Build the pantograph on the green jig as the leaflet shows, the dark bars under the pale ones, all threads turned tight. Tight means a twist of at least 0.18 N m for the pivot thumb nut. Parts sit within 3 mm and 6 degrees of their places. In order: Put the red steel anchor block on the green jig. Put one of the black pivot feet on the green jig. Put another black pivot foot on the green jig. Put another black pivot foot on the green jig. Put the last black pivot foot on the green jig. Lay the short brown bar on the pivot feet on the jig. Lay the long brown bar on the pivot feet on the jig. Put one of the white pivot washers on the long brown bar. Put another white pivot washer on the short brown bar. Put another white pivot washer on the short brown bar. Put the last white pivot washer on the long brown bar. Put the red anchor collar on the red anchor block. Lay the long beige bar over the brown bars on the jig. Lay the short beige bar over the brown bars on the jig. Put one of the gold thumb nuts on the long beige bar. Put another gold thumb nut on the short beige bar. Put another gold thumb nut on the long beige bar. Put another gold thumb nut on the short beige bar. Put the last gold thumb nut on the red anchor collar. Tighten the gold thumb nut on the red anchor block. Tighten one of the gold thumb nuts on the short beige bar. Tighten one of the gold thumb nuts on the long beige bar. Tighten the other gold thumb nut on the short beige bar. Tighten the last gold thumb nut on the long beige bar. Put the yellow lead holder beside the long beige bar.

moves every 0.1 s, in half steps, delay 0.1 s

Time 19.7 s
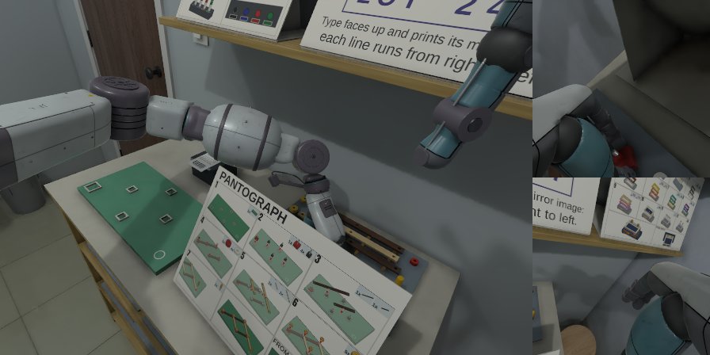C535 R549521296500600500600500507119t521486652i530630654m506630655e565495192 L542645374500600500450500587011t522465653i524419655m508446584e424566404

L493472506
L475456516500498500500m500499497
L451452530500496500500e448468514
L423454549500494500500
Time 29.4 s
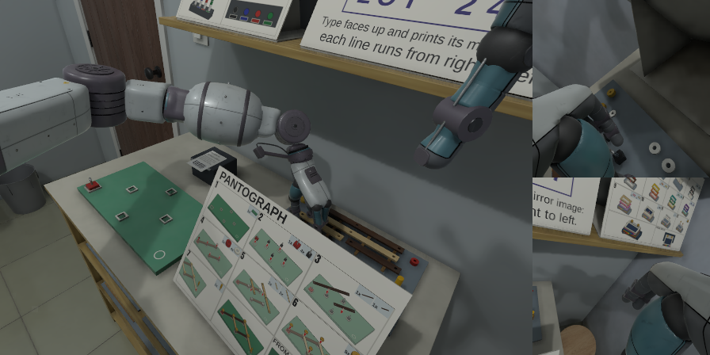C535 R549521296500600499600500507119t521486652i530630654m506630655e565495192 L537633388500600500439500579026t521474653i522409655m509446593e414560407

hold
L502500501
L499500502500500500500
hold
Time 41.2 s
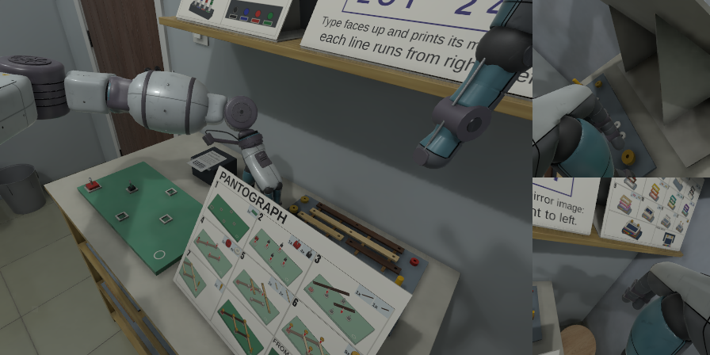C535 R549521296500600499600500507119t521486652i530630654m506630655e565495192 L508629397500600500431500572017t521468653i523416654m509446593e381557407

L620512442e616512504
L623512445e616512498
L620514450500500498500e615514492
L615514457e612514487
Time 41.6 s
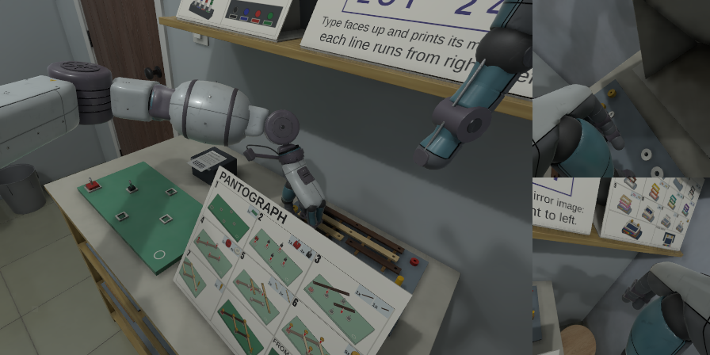C535 R549521296500600499600500507119t521486652i530630654m506630655e565495192 L533631385500600500432500573016t521468653i523416654m509446593e405559408

L597514467e595512484
L573510477
L543504490
hold
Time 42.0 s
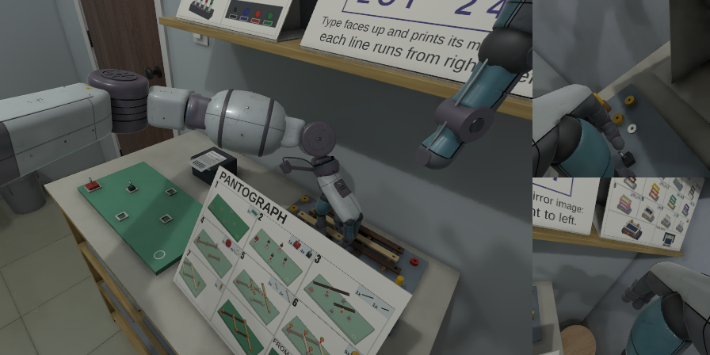C535 R549521296500600499600500507119t521486652i530630654m506630655e565495192 L552634378500600500432500573016t521468653i523416654m509446593e425562405

L502500501
hold
hold
L507512496
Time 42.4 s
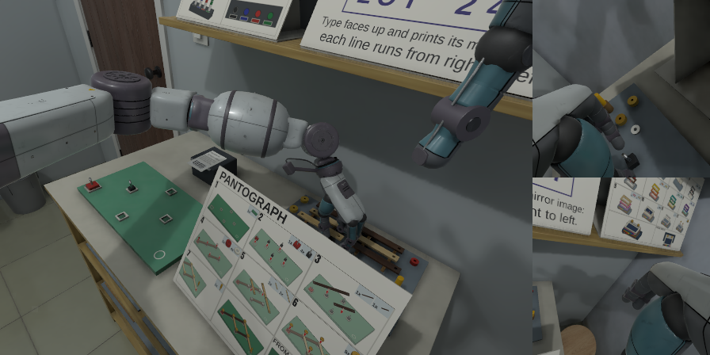C535 R549521296500600499600500507119t521486652i530630654m506630655e565495192 L553634378500600500432500573016t521468653i523416654m509446593e427562404

L514524491
L516534488
L515536493
L507536496
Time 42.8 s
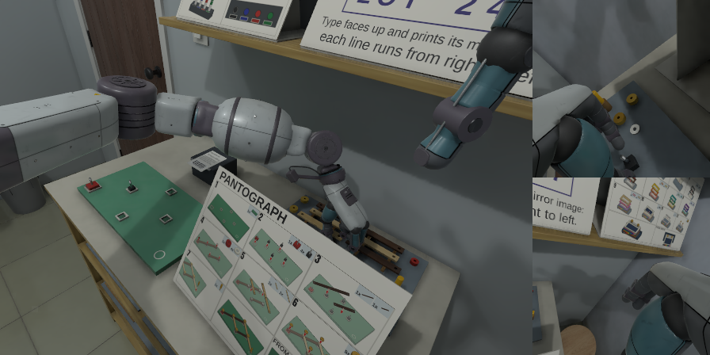C535 R549521296500600500600500507119t521486652i530630654m506630655e565495192 L555639376500600500432500573016t521468653i523416654m509446593e429564403

L504530499e507508496
L500522500
L500512500
L498508499
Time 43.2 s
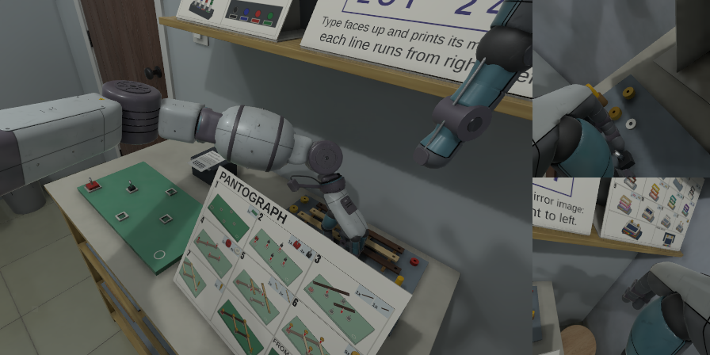C535 R549521296500600500600500507119t521486652i530630654m506630655e565495192 L556644376500600500432500573016t521468653i523416654m509446593e431567402

L500502500
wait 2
Lt500497500i500502500
Lt500495500i500503500
Li501504500
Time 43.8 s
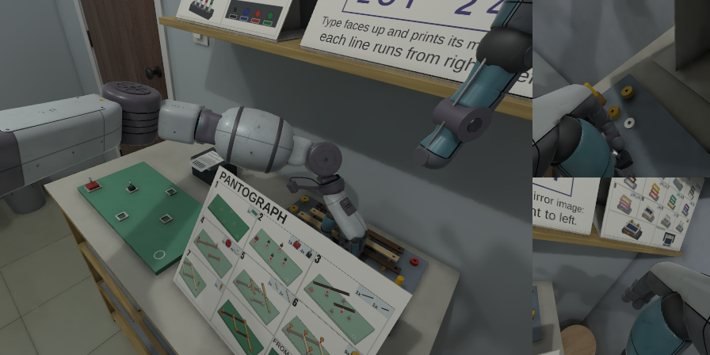C535 R549521296500600500600500507119t521486652i530630654m506630655e565495192 L556645376501600500432500573014t522467653i523417654m509446593e431567402

Lt500496500i501504500
Lt500496500i501504500
Lt500496500i500504500
Lt500496500i500504500
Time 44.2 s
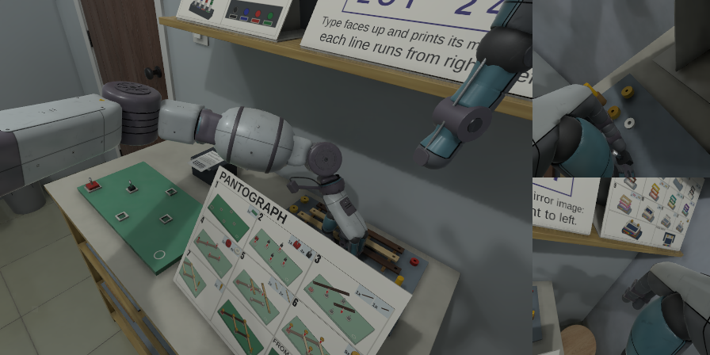C535 R549521296500600500600500507119t521486652i530630654m506630655e565495192 L556645376501600500432500573007t522461653i524422655m509446593e431567402

Lt500496500i500504500
L500502500t500499500i500501500
Lt500497499i500503499m500500499
Lt500493498i501507498m500500496
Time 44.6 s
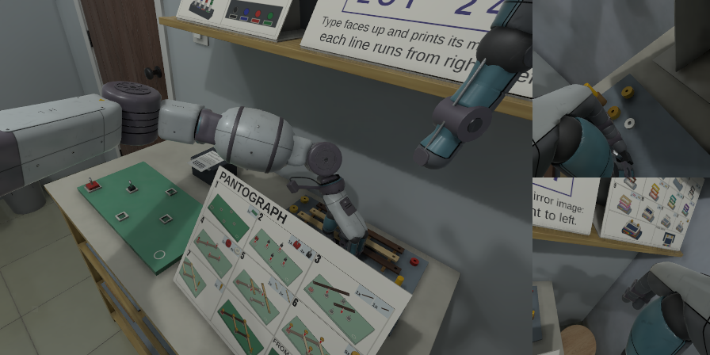C535 R549521296500600500600500507119t521486652i530630654m506630655e565495192 L556645376501600500432500573004t522459654i524423655m509446593e431567402

Lt500491497i501509497
Lm500500496
Lt501491498i501509498m500500496
Lm500500496
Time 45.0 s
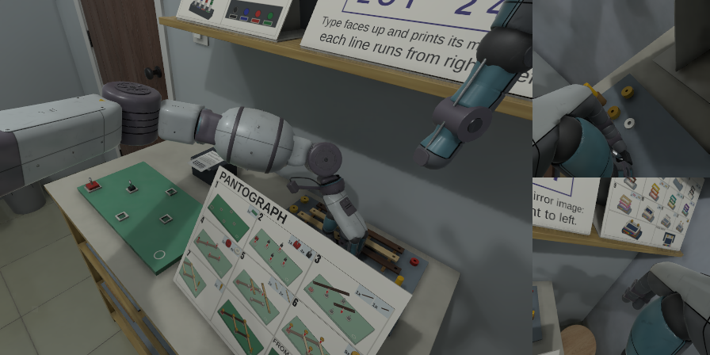C535 R549521296500600500600500507119t521486652i530630654m506630655e565495192 L556645376501600500432500573002t521458653i524424654m509446588e431567402

Lt502491498m500500496
hold
L500492500m500500496
L498476500
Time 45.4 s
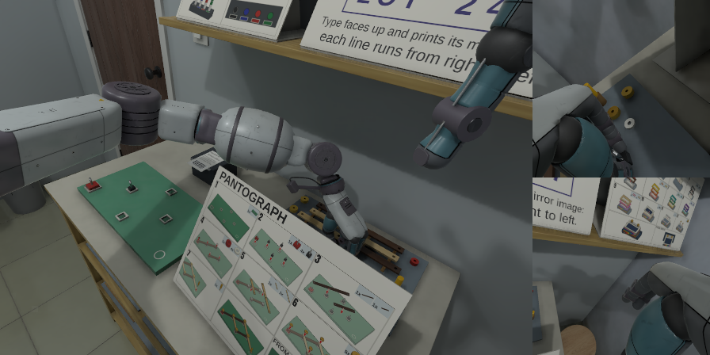C535 R549521296500600500600500507119t521486652i530630654m506630655e565495192 L556645376501600500432500573002t521458653i524425655m509446583e431567402

L487458507m500500497
L465448516m500499498
L435448529500498500500e431468520
L409454542e405470522
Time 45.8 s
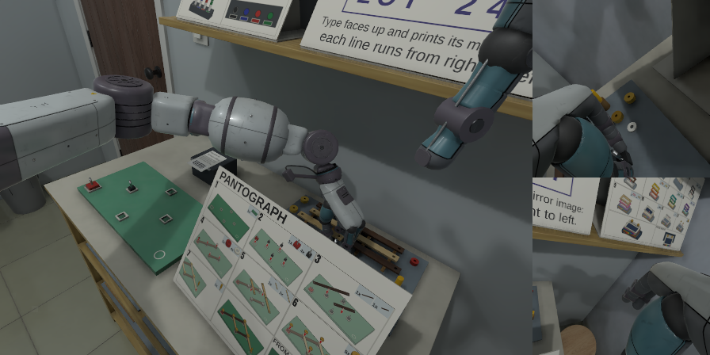C535 R549521296500600500600500507119t521486652i530630654m506630655e565495192 L551636378501600501432500573003t521458653i524424655m509445580e427564404

L390464550498498500500e390476519
L383476552498498500500e386482514
L383480552498498500500
L380488548499498502500
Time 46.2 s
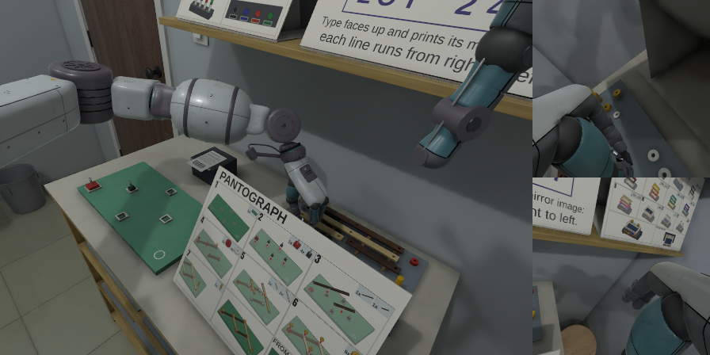C535 R549521296500600500600500507119t521486652i530630654m506630655e565495192 L529629388502600501430501572003t521458653i524424655m509445580e405559408

L379492546499496502500
L379494546e387486489
L377498545499496502500e392484484
L376502541e390486478
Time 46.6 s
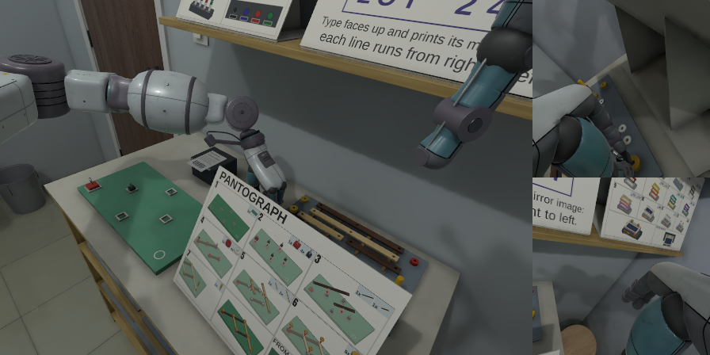C535 R549521296500600500600500507119t521486652i530630654m506630655e565496192 L504628398501600500429501570003t521458653i524424655m509445580e381557407

L375504537498496500500e391488472
L374506533
L373506529498498500500
L372510523499498502500t503491497m500499499
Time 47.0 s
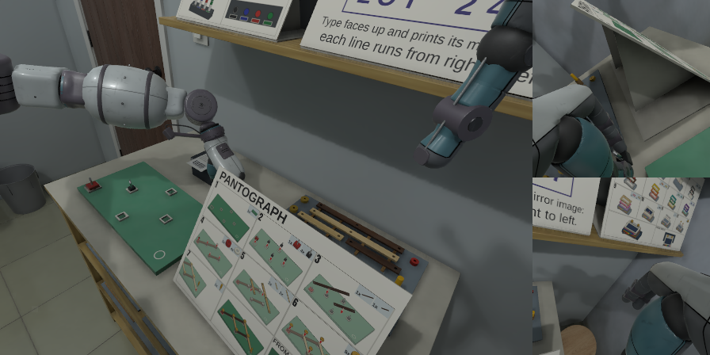C535 R549521296500600500600500507119t521486652i530630654m506630655e565495192 L479628405502600500427501568003t521458653i524424655m509445580e358554401

L373512519499496502500
L374514515
L373516509499498502500
L371516503e413482444
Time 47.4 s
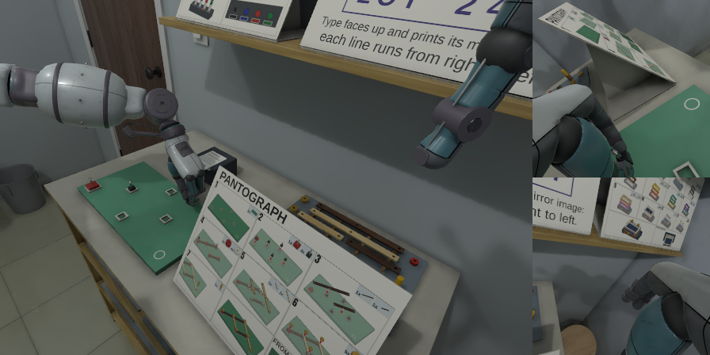C535 R549521296500600500600500507119t521486652i530630654m506630655e565495192 L452631409502600499426501567003t522458653i524424655m509444579e337550391

L372518499498498500500e416482437
L373520494e422482436
L377520491e425478433
L384518488500500502500
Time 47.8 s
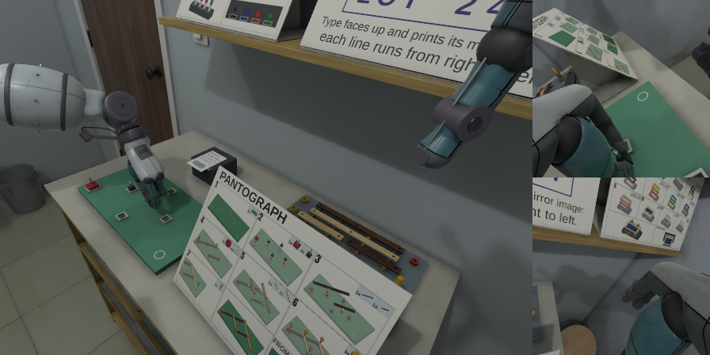C535 R549521296500600500600500507119t521486652i530630654m506630655e565495192 L426635408502600499425502566003t522458653i524424655m509444579e319546378

L403518488
L432510491
L459508493
hold
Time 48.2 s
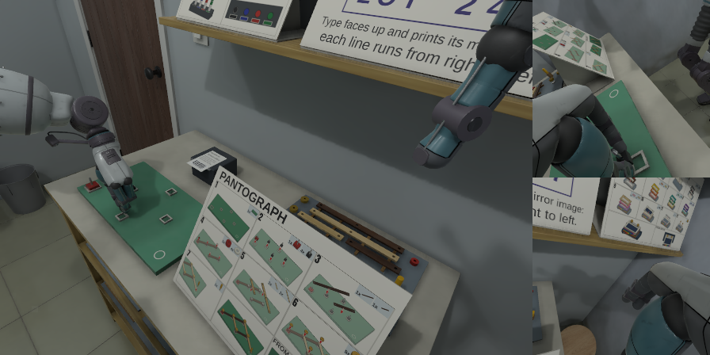C535 R549521296500600500600500507119t521486652i530630654m506630655e565495192 L408638406502600500425501566003t522458653i524424655m509444579e308542367

hold
hold
L503508495494506512500
L504516491492510520500
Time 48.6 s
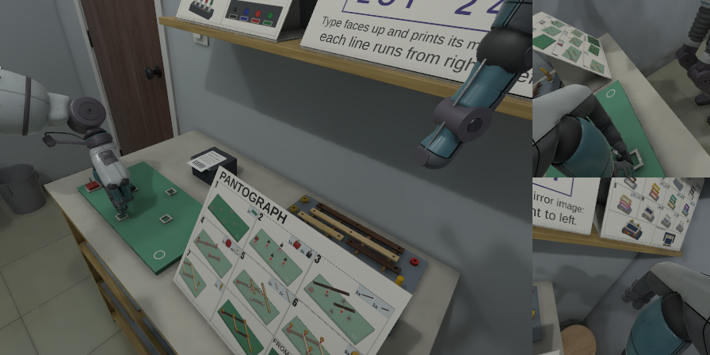C535 R549521296500600500600500507119t521486652i530630654m506630655e565495192 L407638406501600499425501566003t522458653i524424655m509444579e307541366

L507516494494510520500
L506512499497504515500
L504506499
L501504498
